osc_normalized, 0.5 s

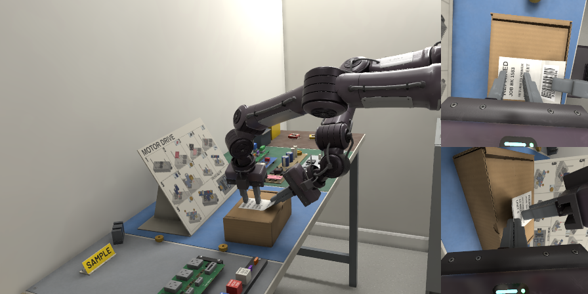R 562 -4 95, 82 0 -57, 57 0 82, 0. L 638 -5 91, 0 -35 -94, -100 0 0, 29. Base. Camera 210 1130 616, 40 -87 -28, -92 -39 -8

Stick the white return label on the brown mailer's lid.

[-0.003, -0.001, -0.002, 0.000, 0.000, 0.000, 0.78, 0.000, 0.000, 0.000, 0.000, 0.000, 0.000, 0.49, 0.000, 0.000, 0.000]
